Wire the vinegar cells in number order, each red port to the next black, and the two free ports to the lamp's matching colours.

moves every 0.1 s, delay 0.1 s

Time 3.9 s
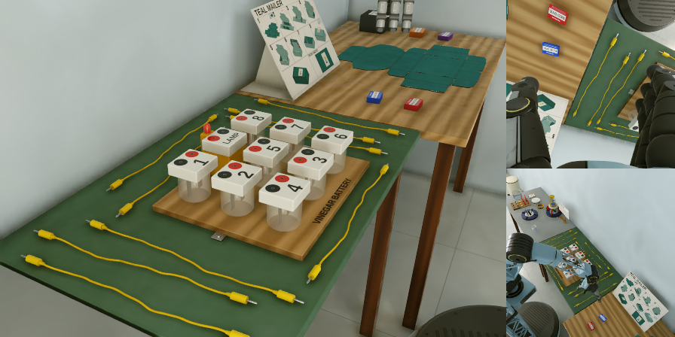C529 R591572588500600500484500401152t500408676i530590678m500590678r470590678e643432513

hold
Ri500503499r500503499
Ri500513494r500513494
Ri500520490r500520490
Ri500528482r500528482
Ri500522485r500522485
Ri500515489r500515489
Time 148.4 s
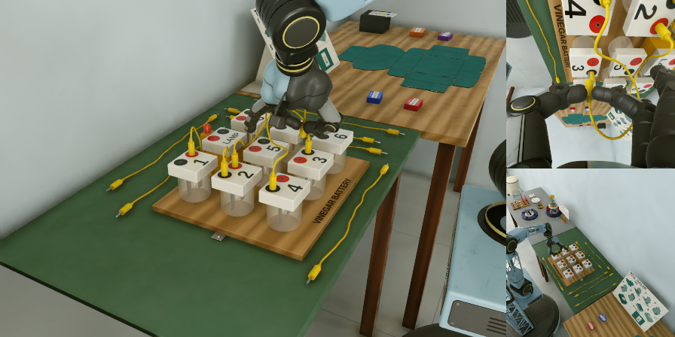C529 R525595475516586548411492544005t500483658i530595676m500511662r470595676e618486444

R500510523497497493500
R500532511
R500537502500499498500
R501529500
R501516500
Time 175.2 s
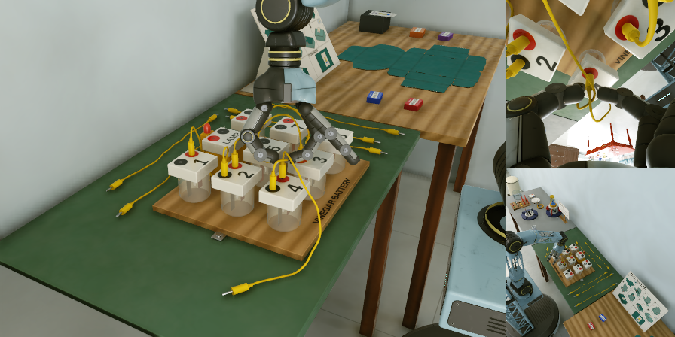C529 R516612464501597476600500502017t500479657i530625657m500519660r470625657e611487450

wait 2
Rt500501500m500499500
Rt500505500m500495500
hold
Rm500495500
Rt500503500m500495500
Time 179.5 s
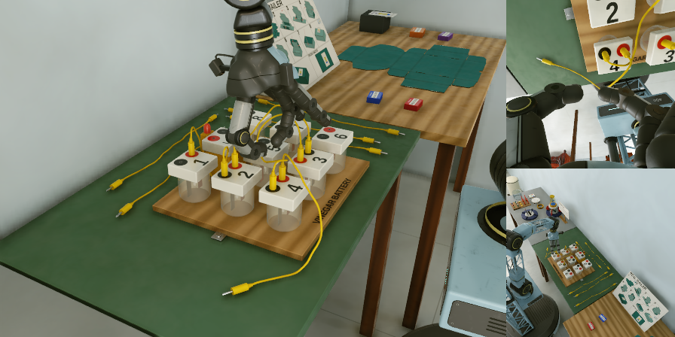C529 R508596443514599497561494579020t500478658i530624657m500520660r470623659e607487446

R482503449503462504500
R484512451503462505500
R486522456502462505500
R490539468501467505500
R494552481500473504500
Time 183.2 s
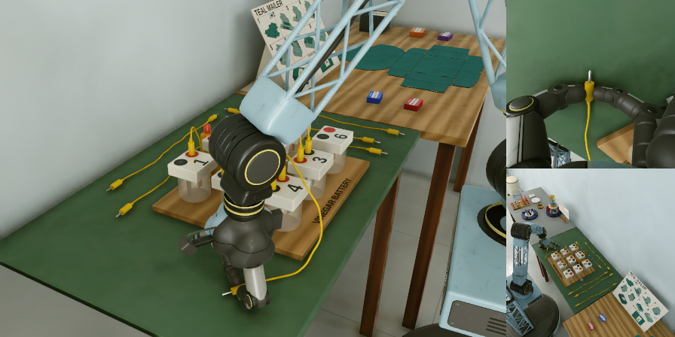C529 R496645414495599511457488590006t500482657i530620661m500511659r470620661e578496438

R501465498t500503499i500494504m500496499r500498501
R500450499t500504498i500495504r500498501
R500440500i500496503m500494498r500499501
R501436501t500505498i500495503m500493497r500501500
R506439507500503499500t500506497i500495503m500492496r500501499
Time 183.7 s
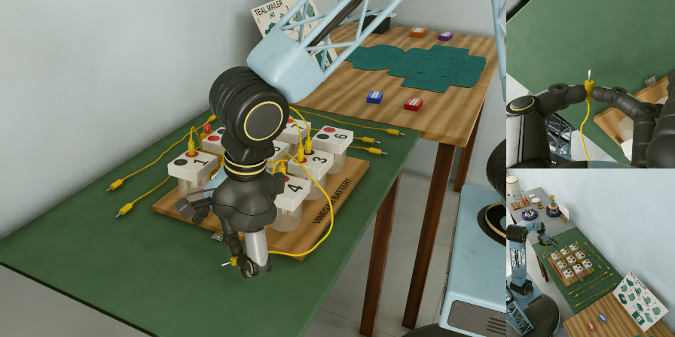C529 R497625413494599511458488590006t500483657i530613666m500511660r470613666e590491439

R515446518500509498500i500495503m500491496
R525459531499515497500t500507496i500495503m500490495r500496503
R534473542499519497500i500495503r500494504
R539484548499522495500t500508496i500495503m500489494r500494504
R540488549499524493500t500509496i500495503m500488494
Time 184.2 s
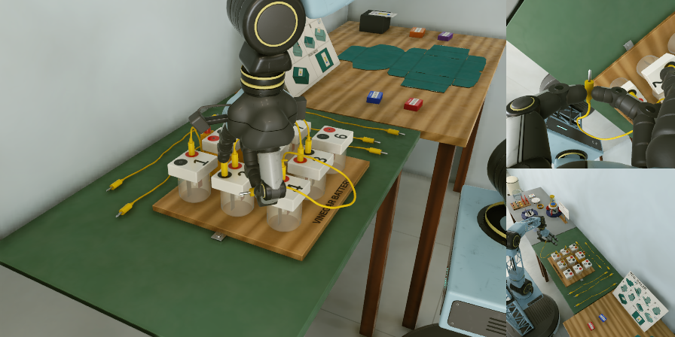C529 R508600427499599510479490597005t500483658i530605671m500511660r470611668e615486443

R539489550498524490500t500509495i500494503m500487493r500495503
R540489550498524487500t500509495i500494503r500494503
R540489550497524483500i500495502m500486492r500494503
R539489550495524480500r500494503
R538496550493524478500i500498501r500494503
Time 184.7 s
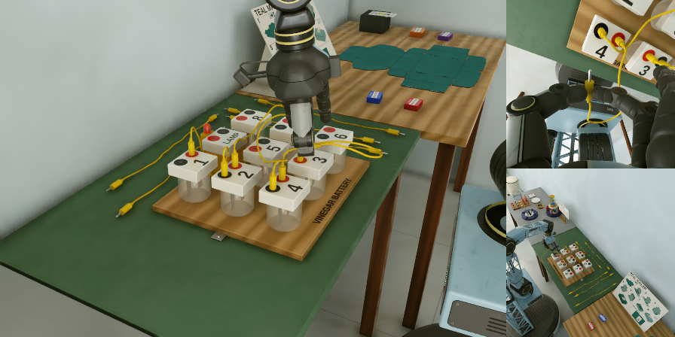C529 R527594450519598503516494599005t500483658i530597675m500511661r470603672e622486444

R537507548491523479500i500499501r500494503
R529525538492518483500
R517545522495510490500i500499501r500496502
R506552508
R502544501
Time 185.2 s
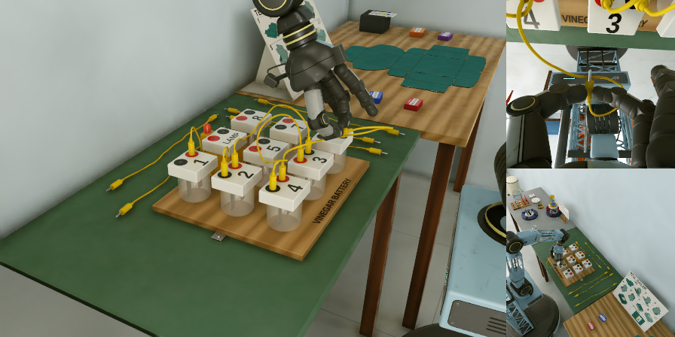C529 R544605470545587478547498588005t500483658i530595676m500511661r470596676e606488452

R501527500501500500500
R500512500
hold
hold
hold
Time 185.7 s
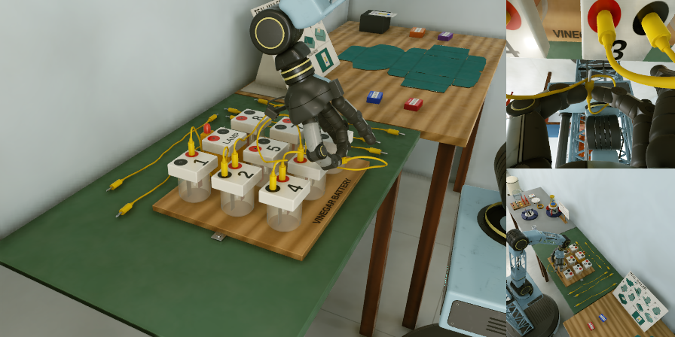C529 R544615470545587479547497588005t500483658i530595677m500511661r470595677e602488453

R500508501
R498515502
R496514503
R495506504
R494498504500500500500
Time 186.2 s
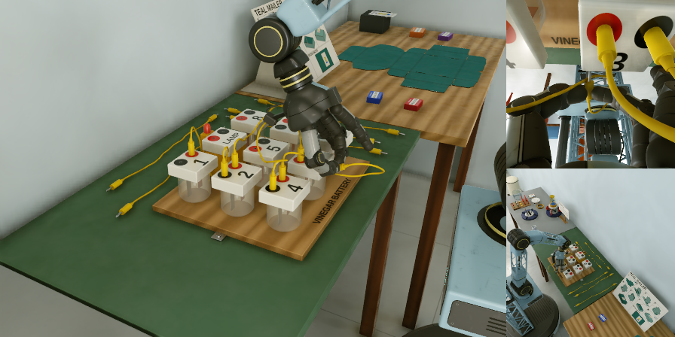C529 R543620471545587479547497588005t500483658i530595677m500511661r470595677e598489454

R493493504
R492490504
R492491504
R491493504
R491495505
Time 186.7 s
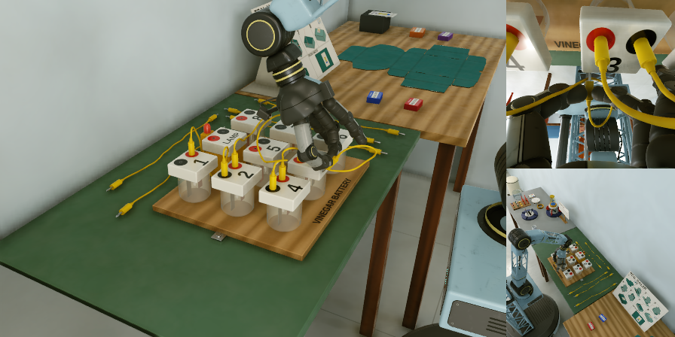C529 R539616473545587479547497588005t500483658i530595677m500511661r470595677e596490455

R490496505
R491497505
R495496503
R499493501
R501489499
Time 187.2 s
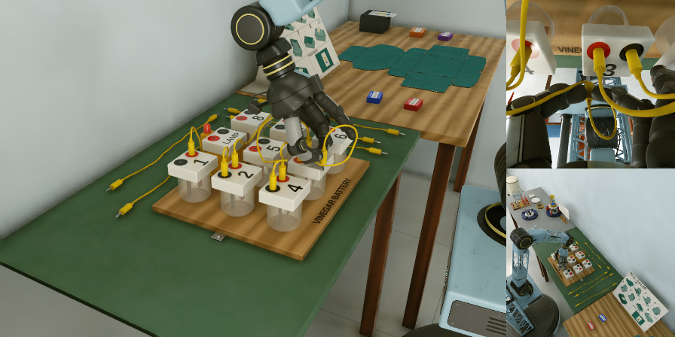C529 R535614475545587479547497588005t500483658i530595677m500511661r470595677e595490455

R502486499
R501482499
R500476500
R498466502501502501500
R496459506502505503500
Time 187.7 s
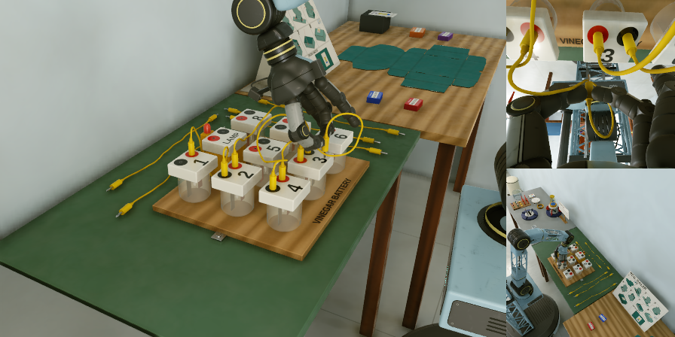C529 R536606475545587479547497588005t500483658i530595677m500511661r470595677e599489454

R489465514505512509500
R481477523509520514500
R476490529511526515500
R473500531511529512500
R471506534506531506500
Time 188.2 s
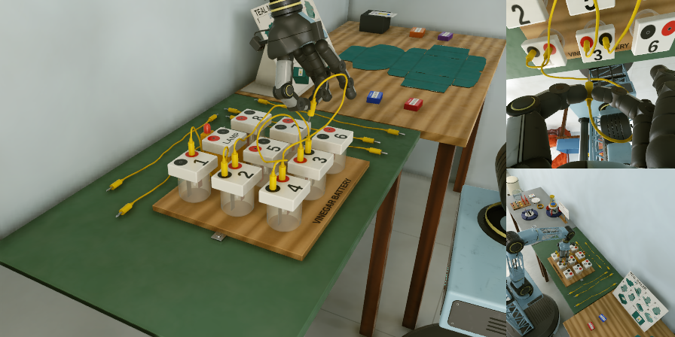C529 R528591483524595481569497572005t500483658i530595677m500511661r470595677e611487452

R470508535498532501500
R470511536490531497500
R473513533483528496500
R478523527482523497500e457518537
R483533521485518498500e465518535
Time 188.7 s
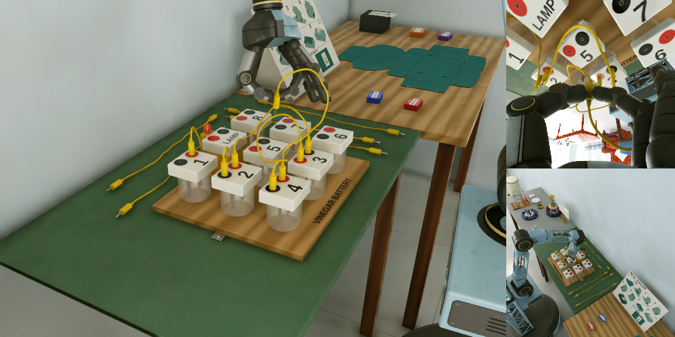C529 R512596502509592461598499521005t500483658i530595677m500511661r470595677e590493466

R491534512491511499500
R496529504
R500517499
hold
R501500500
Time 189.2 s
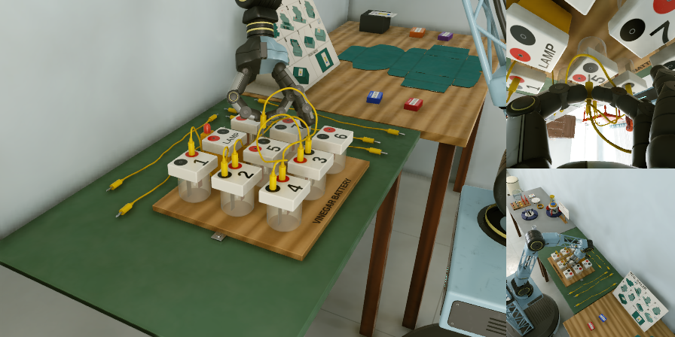C529 R508610506505587450600499508005t500483658i530595677m500511661r470595677e582497472

hold
R500500500499500500500
R501505500496500499500
R502510500493500498500
R501513500
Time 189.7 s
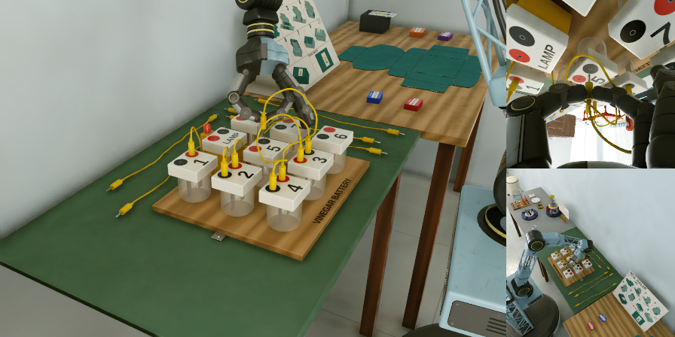C529 R508610506505586449600499508005t500483658i530595677m500511661r470595677e582498473

R500510499
R500506499499500500500
R500503500
hold
hold
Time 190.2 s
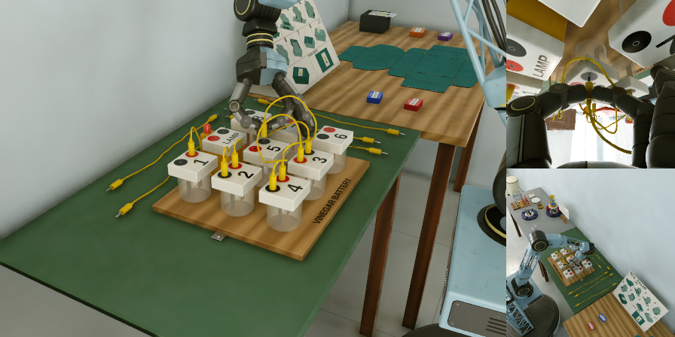C529 R508615506506583444600498508005t500483658i530595677m500511661r470595677e578500476

hold
hold
Rt500514491i500502498m500478485r500503498
R500502499t500520487m500469477
R500505498t500521487i500501499m500469476r500501499
R500508498
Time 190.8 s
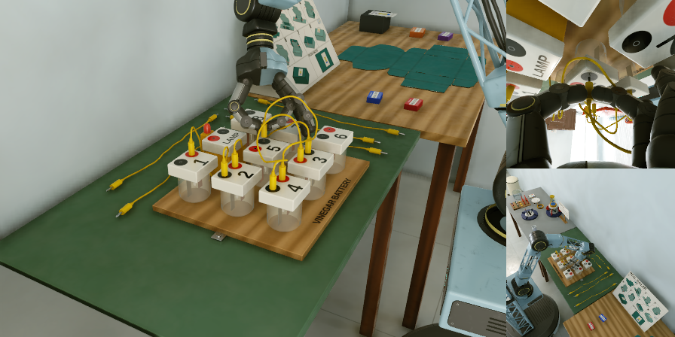C529 R508615505506583444600498508005t500483658i530596675m500511661r470597675e578500476

R500509498t500521486i500499501m500468475r500498501
hold
hold
R500503500
hold
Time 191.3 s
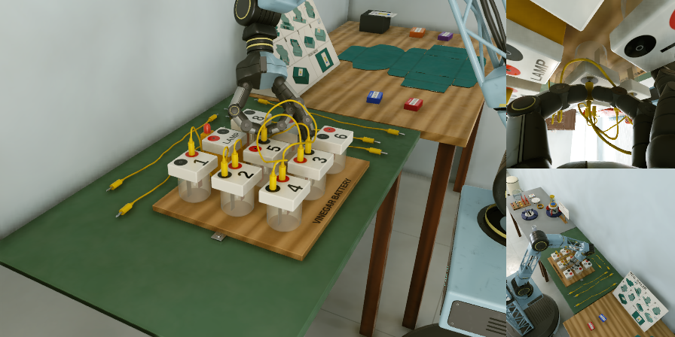C529 R508617505506583444600499508005t500484658i530595676m500512661r470595676e577501477

hold
hold
R500500499504500500500m500468476
R500497499508500501500t500515490i500507496m500476483r500508496
R500493497515500502500t500505496i500519489m500493494r500520489
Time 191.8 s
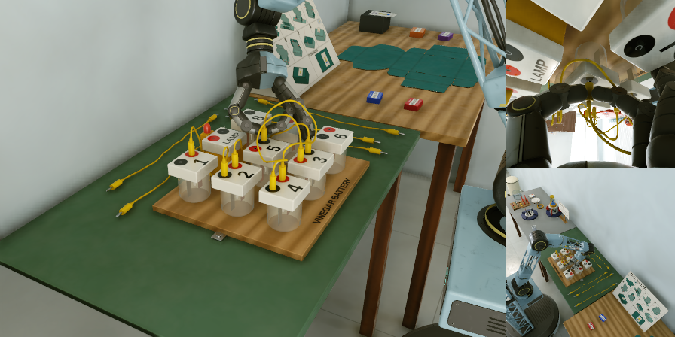C529 R508617505506584447600498508005t500483659i530595676m500511661r470595676e578500476

R500488496520500502500t500497499i500520488m500506498r500522487
R501486495521500503500t500495499m500508499r500520487
R500489496517500502500i500513490m500509500r500514489
R500494498511500501500i500510492m500505501
Rt500499500i500508493m500501500
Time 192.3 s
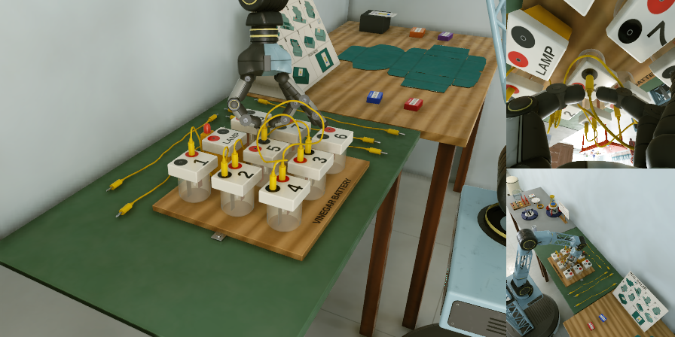C529 R508612504502597474600500508016t500480658i530619662m500519660r470622659e590493463

Ri500504497m500499500
hold
Rt500503500m500499500
R500499500t500505500m500496500
Rm500495500
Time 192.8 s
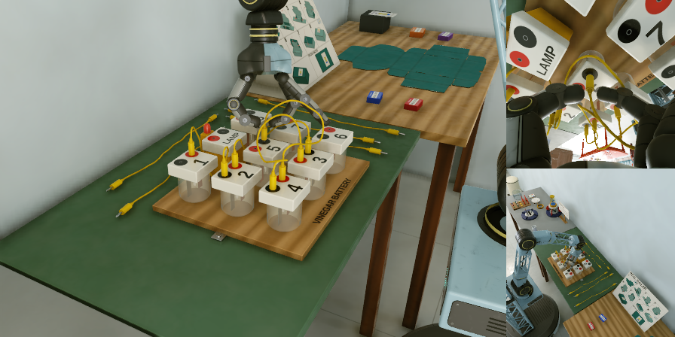C529 R508612504502597476600500508015t500480658i530625657m500518660r470625657e592492462

R500499500t500504500
Rt500503500m500495500
Rt500503500m500495500
Rt500503500m500495500
Rt500504500m500495500
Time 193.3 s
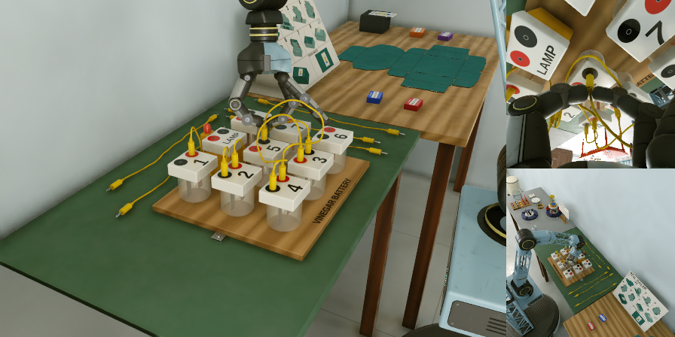C529 R508612504502597476600500508003t500485658i530625657m500511660r470625657e592492462

Rt500504500m500495500
R500503500t500500499m500499499
R500507499t500504497i500497502m500493496r500497503
R500510499i500496504m500492496r500495504
R501511499t500505498i500494505m500491496r500495504
R501513499t500506498i500494505r500496503
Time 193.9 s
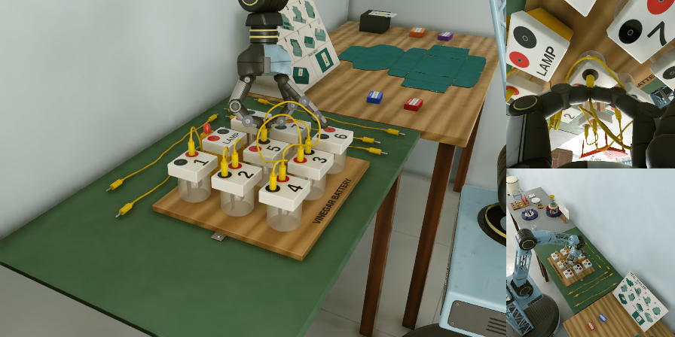C529 R508613504502597476600500508001t500486657i530621660m500510659r470620661e591492462

R500513498m500490496r500494504
R501511498i500496503m500489496r500494504
R501511498t500507498i500496503m500488495r500495504
hold
Rt500508498i500497502m500486495r500497502
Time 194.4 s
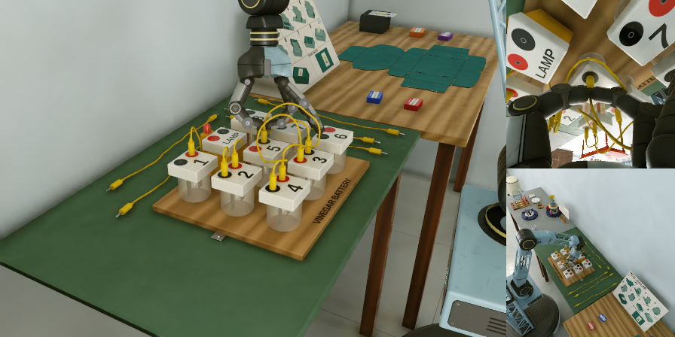C529 R508614504501597476600501508001t500486656i530614666m500511659r470614665e591492462

hold
Rt500508497i500498501m500486494
R501509498t500504498i500502498m500491496r500503498
R501507498t500497501i500508494m500501500r500508494
R501505498t500492502i500512491m500509502r500510492
R500503498t500491502m500511502r500509493
R500501498t500491503i500506495m500512503
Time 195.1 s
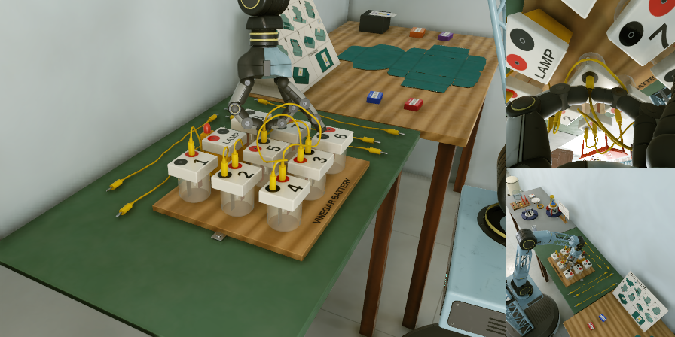C529 R508614504502597476600500508007t500484656i530621660m500513659r470619661e591492462

R500498499m500505501r500504498
R501495501t500498501m500501500r500502499
R500493502t500501500m500499500
R496486503t500501500
R490478504
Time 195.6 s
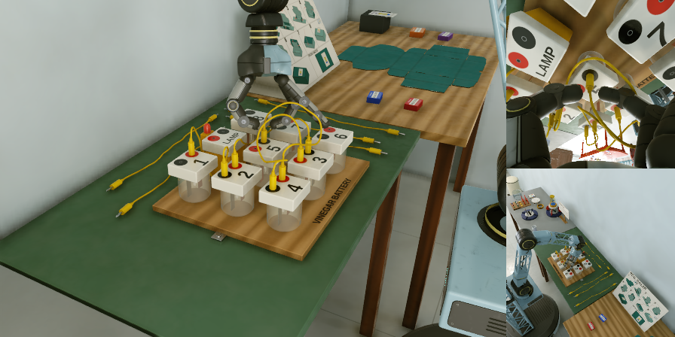C529 R508611504502597476600500508020t500477658i530625657m500521660r470625657e591492462

R477476503500498500500
R466478500500494500500
R469479498502482499500
R478479496503469499500
R478484491504462500500
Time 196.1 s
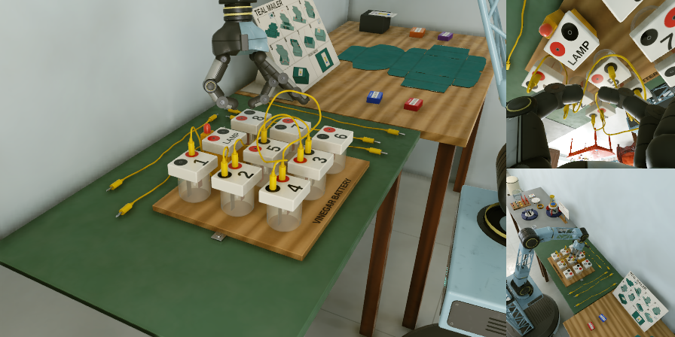C529 R496600504507597479597499526020t500478658i530625657m500520660r470625657e586494463

R472493486504460501500
R465500480504460501500
R460503477504461501500
R457505475504461502500
R457506475503461503500
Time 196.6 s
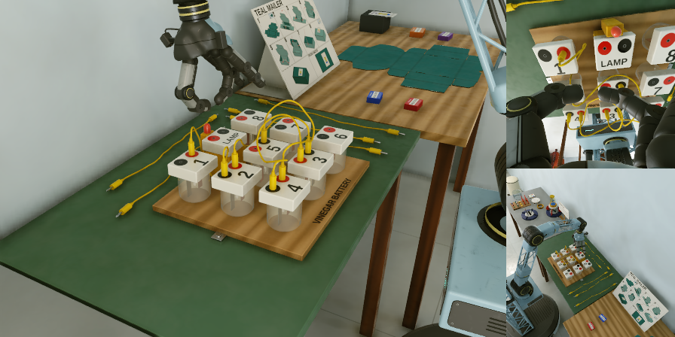C529 R477598494516599496549495587020t500478658i530625657m500520660r470625657e572500461

R457506475503460504500
R456506475503460504500
R456506474502461504500
R457507475501461505500
R459510476501461506500
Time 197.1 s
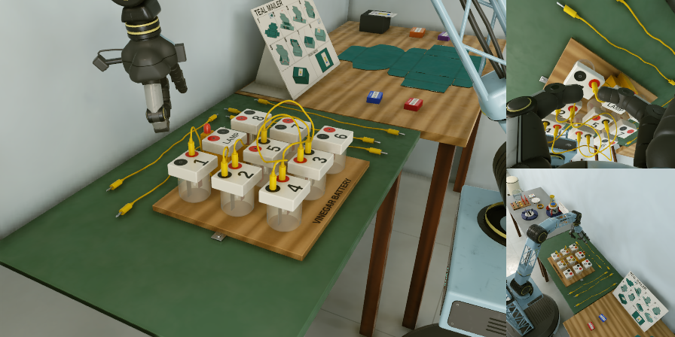C529 R456601483509599508487493599020t500478658i530625657m500520660r470625657e562505460

R462514478501461506500e485511505
R466526480500460505500e486511510
R472538485499461505500
R483549490498466505500
R493555496498472504500
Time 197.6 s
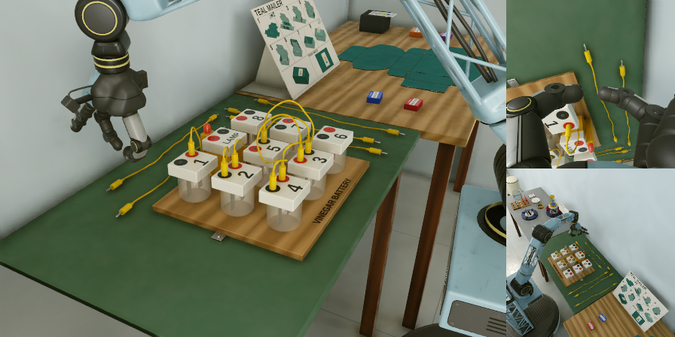C529 R437617472493599509422489561020t500478658i530625657m500520660r470625657e552513464

R499549500498479503500
R500535500499486502500
R501518500499493502500
hold
hold
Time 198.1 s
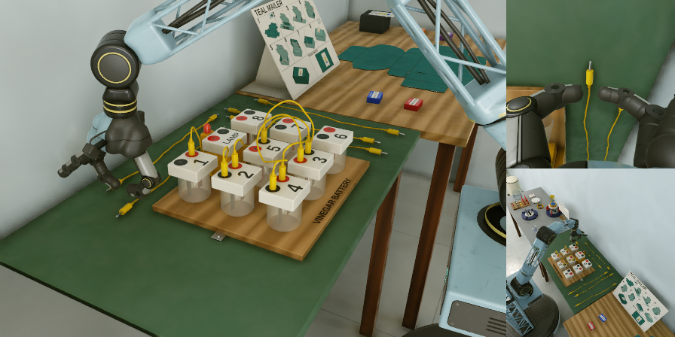C529 R436633471489599505410488542020t500478658i530625657m500520660r470625657e549516468

hold
hold
hold
R501500501
hold
hold
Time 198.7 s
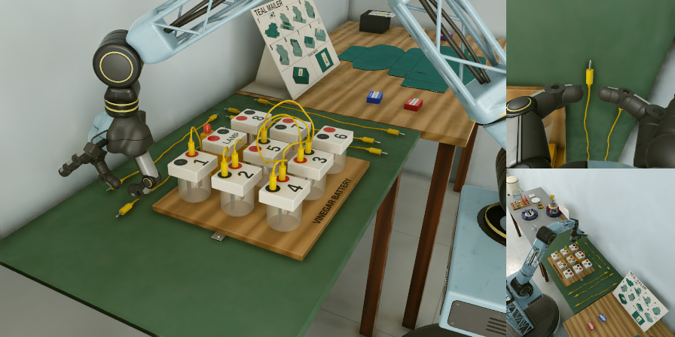C529 R437632472489599505410488542020t500478658i530625657m500520660r470625657e550515468

hold
R499509501
R499519502
R498526503
R498525502
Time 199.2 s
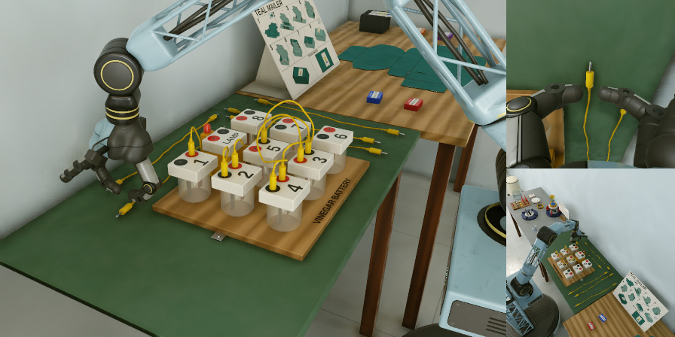C529 R436639472489599505410488542020t500478658i530625657m500520660r470625657e547518469

R498521502
R498515501
R500508501
R500503500
hold
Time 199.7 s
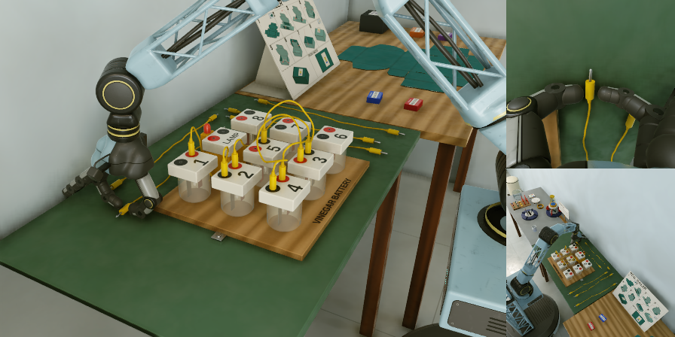C529 R436645473489599505410488542019t500478657i530625657m500520660r470625657e544520470

hold
Rt500502501m500496500
Rt500503501m500495500
Rm500495500
Rt500503501m500495500
Rt500503501m500495500
Rt500503501m500495500
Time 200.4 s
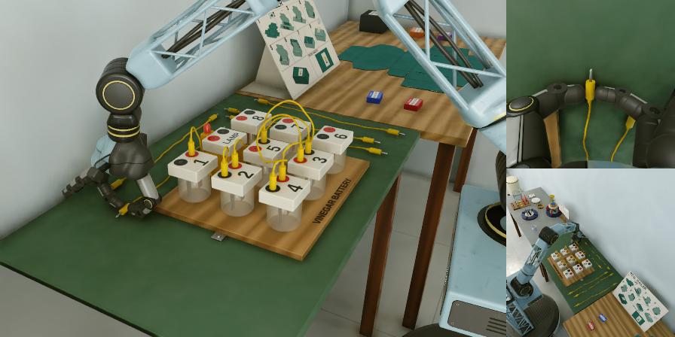C529 R436645473489599505410488542010t500482657i530625657m500515660r470625657e544520470

Rt500499500m500499499
Rt500501499i500497502m500495497r500499501
Rt500504497i500494505m500490494r500495504
Rt500507497i500493506m500487493r500491507
R500500500i500492506
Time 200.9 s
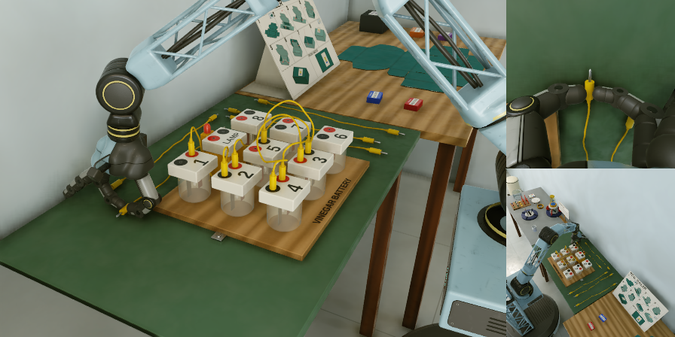C529 R436646473489599505410488542006t500483657i530622659m500512660r470623658e544520470

R500498500t500508497i500492506m500488494r500492506
R500491500t500505498i500492506m500491496r500492506
R501480499t500504498i500492505m500493496r500492505
R502465499501500500500i500492505r500492505
R502452499502500499500
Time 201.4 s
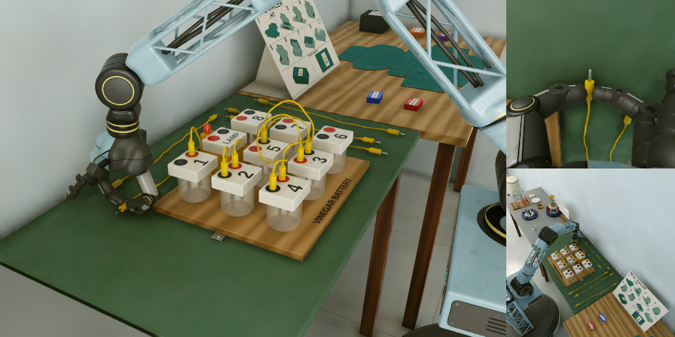C529 R436640473489599505410488542005t500483657i530609669m500511660r470609669e547517469

R501442500503500498500i500495503m500492496r500495503
R502439501504501498500t500506497m500491495e516486492
R510443506505501498500
R522449515505501498500t500507497i500497502m500489495r500497502
R534461524506501498500i500496502m500488494r500496502
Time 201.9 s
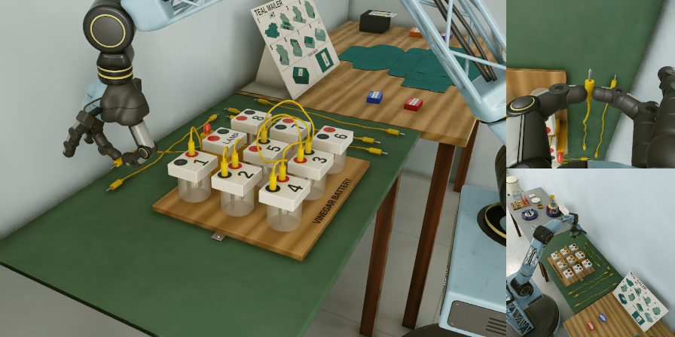C529 R439611474491599512410487542005t500483657i530603672m500511660r470603672e558508465

R544476530506502497500
R549489533505502497500t500509496i500496502m500486493r500496502
R551495535505502497500i500496502r500496502
R552496535505501497500
R551496534505501497500i500496501m500486492r500497501
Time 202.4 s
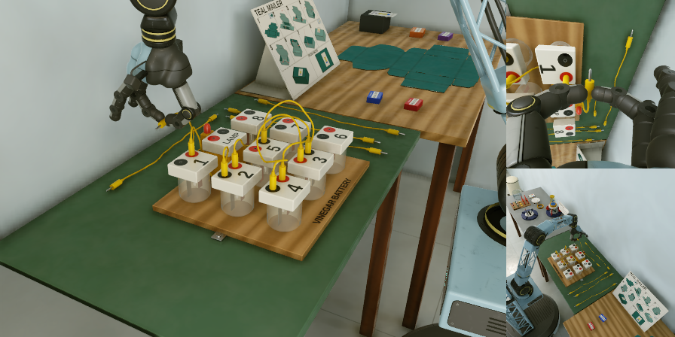C529 R463601491495598522411486544004t500484658i530598675m500511661r470598675e578497463

R551496535506502497500
R551496535506502498500
R552496534505502498500
R552496534505502497500
R551496534505502497500
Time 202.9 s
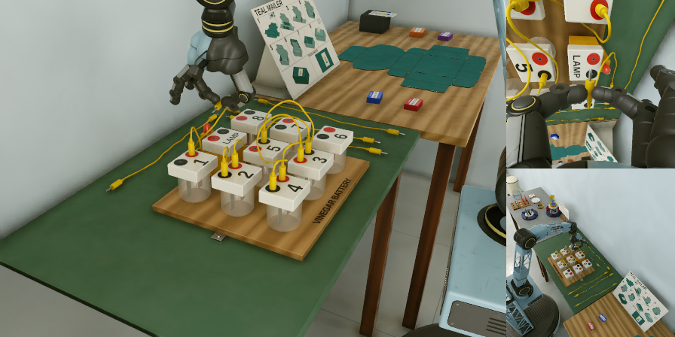C529 R490599510498595530412484545004t500484658i530594676m500511661r470595676e596490459

R550496534506501497500
R551496535505501497500
R551496535505502497500
R551499534506502497500
R551503534506502497500
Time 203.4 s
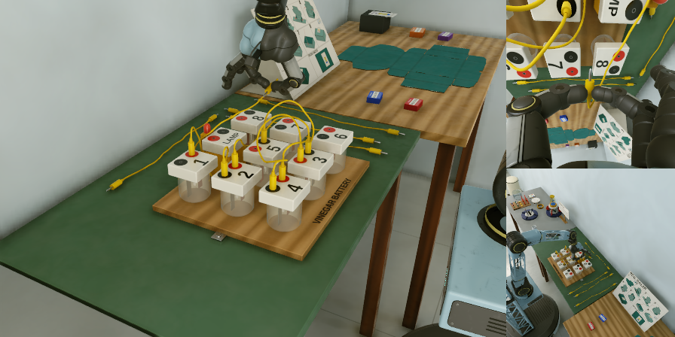C529 R514597526503592538412484545004t500484658i530594676m500511661r470595676e608487455

R544516530507502497500
R534533523508502497500
R521541513507502496500
R509538505505502497500
R501525500
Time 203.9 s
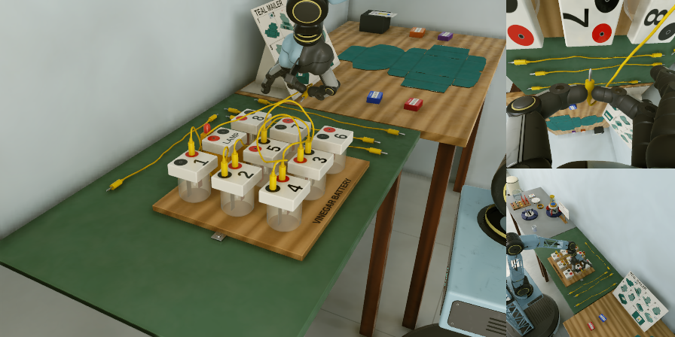C529 R535610541509587549413483546004t500484658i530594676m500511661r470595676e610487456

R500512499502500499500
R500502500501500500500
hold
hold
hold
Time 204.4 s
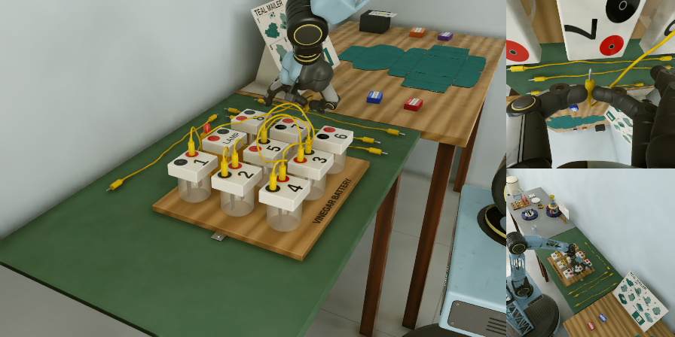C529 R535615541510585551413483546004t500484658i530594676m500511661r470595676e608488457

hold
hold
R500508500
R500516500
R499515498
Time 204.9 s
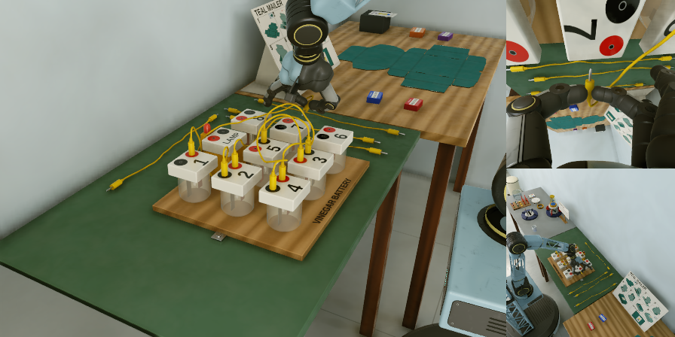C529 R535617541510585551413482547004t500484658i530594676m500511661r470595676e606488458

R498507495
R497497493
R497492492
R496489489
R495489488
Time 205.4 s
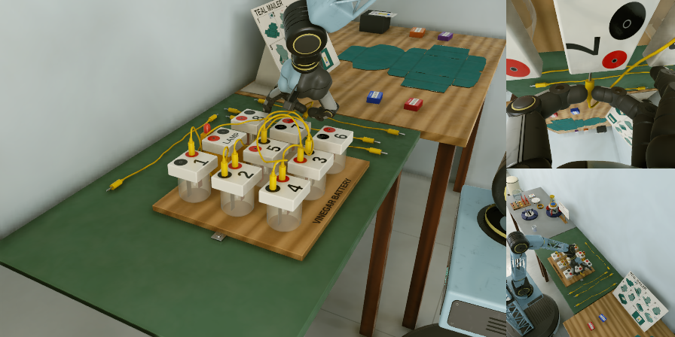C529 R534618538511585551414482547005t500483658i530594676m500511661r470595676e607488457

R495492489
R495494490
R495496490
R495496490
R497495494t500510495i500500501m500484491r500499501
